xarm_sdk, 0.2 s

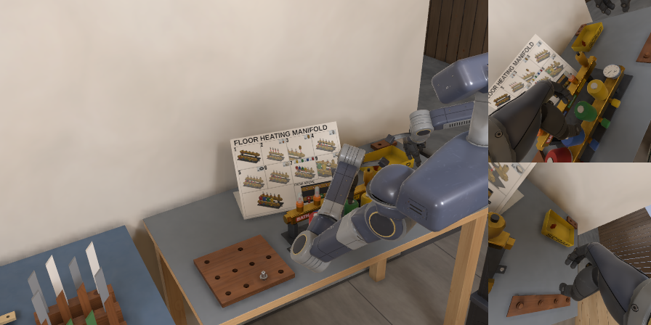R 479 -331 179, -13 -24 -96, 89 -46 -1, 40, tips 15 19 124, 24 74 125, 6 74 125, -10 40 66, -21 39 60. L 471 -16 165, 0 0 -100, -82 57 0, 52, tips 15 -13 124, 24 -81 125, 7 -80 126, -10 -40 66, -22 -39 60. Base. Camera -565 955 1129, 75 -42 -51, -53 -85 -7
right.set_servo_cartesian([479.2, -331.2, 178.9, -179.6, 15.7, 62.4])
right.set_gripper_position(352)
right.move_thumb(14.5, 19.3, 124.2)
right.move_index(24.0, 74.1, 125.3)
right.move_middle(6.2, 74.1, 125.0)
right.move_ring(-9.8, 40.1, 65.8)
right.move_little(-21.4, 38.7, 59.7)
left.set_servo_cartesian([471.3, -16.2, 164.5, 179.8, 0.1, -124.8])
left.set_gripper_position(463)
left.move_thumb(15.2, -13.2, 124.4)
left.move_index(23.5, -80.7, 125.4)
left.move_middle(6.8, -80.4, 125.8)
left.move_ring(-9.6, -39.8, 66.2)
left.move_little(-21.7, -38.7, 59.9)
base.move(0.0, 0.0, 0.0)

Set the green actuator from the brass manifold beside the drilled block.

right.set_servo_cartesian([479.1, -331.0, 179.0, -179.6, 15.8, 62.4])
right.move_thumb(14.7, 19.0, 124.2)
right.move_index(24.7, 74.9, 125.2)
right.move_middle(5.5, 73.8, 124.9)
right.move_ring(-9.8, 40.2, 65.4)
right.move_little(-21.1, 39.2, 59.4)
left.set_servo_cartesian([470.1, -29.2, 164.9, 179.9, 0.0, -124.9])
left.move_thumb(15.2, -13.6, 124.4)
left.move_index(23.5, -80.6, 125.4)
left.move_middle(6.8, -80.3, 125.8)
left.move_little(-21.6, -38.7, 59.9)
base.move(-0.1, -0.1, 0.0)
